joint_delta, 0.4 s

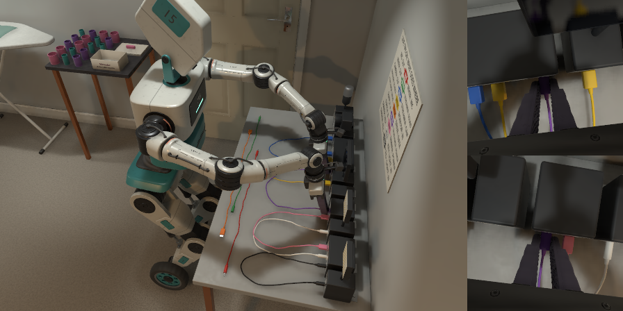R joints 89 23 -99 62 -98 68 -137, 664 -170 49, 30 0 -95, 0 -100 0, 16. L joints 91 2 -107 46 -90 67 -133, 665 41 49, 29 -1 -96, -1 -100 0, 16. Torso joints 285. Base. Camera 545 -1128 1159, -17 72 -68, 98 21 -2

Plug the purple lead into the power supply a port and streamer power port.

R500501500503500501502515 L499501500500500500499515 B500500500
